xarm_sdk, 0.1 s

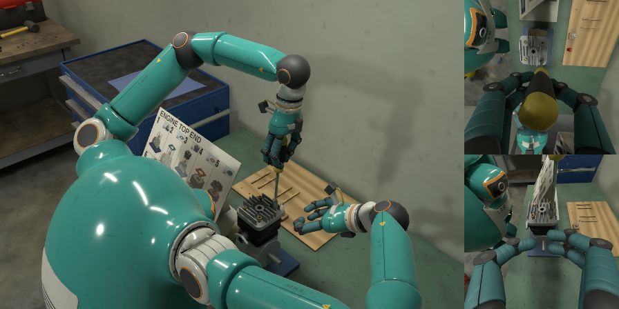R 319 -217 288, -7 83 -56, 100 7 -1, 16, tips 0 -17 129, 12 16 130, -12 16 131. L 343 -112 387, -2 3 -100, 100 1 -2, 14, tips 0 16 145, 12 -19 146, -12 -13 146. Base. Camera -285 -659 1017, 52 61 -60, 76 -65 0
right.set_servo_cartesian([319.0, -216.8, 287.6, -178.6, -56.0, 93.0])
right.set_gripper_position(105)
right.move_thumb(0.0, -16.9, 129.2)
right.move_index(11.5, 15.5, 130.3)
right.move_middle(-11.5, 15.9, 130.5)
left.set_servo_cartesian([343.2, -111.6, 386.8, -178.8, -1.6, 90.5])
left.set_gripper_position(97)
left.move_thumb(0.0, 16.0, 144.8)
left.move_index(11.5, -18.6, 145.5)
left.move_middle(-11.5, -12.6, 145.8)
base.move(0.0, 0.0, 0.0)

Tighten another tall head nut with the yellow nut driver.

right.set_servo_cartesian([319.4, -216.8, 287.6, -178.6, -56.0, 93.0])
right.set_gripper_position(106)
right.move_thumb(0.0, -17.7, 129.3)
right.move_index(11.5, 15.9, 130.2)
right.move_middle(-11.5, 16.0, 130.5)
left.set_servo_cartesian([343.3, -111.6, 384.1, -179.0, -2.1, 88.5])
left.set_gripper_position(2)
left.move_thumb(0.0, 1.0, 138.7)
left.move_index(11.5, -1.8, 139.2)
left.move_middle(-11.5, -8.6, 144.8)
